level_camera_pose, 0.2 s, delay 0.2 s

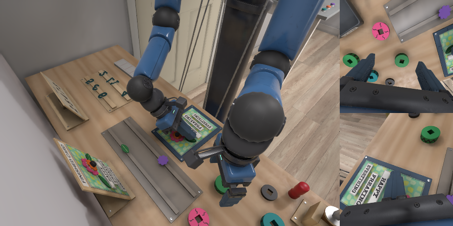R 81 516 368, 70 68 -22, -30 0 -95, 0. L 132 438 188, 0 100 0, -6 0 100, 94. Camera 556, 2 74 67, 100 -3 0
R520629342570568478470500405000 L533610297500600500494500600094

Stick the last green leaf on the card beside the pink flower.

R504624339565568466454500411033 L533609297500600499494501600094
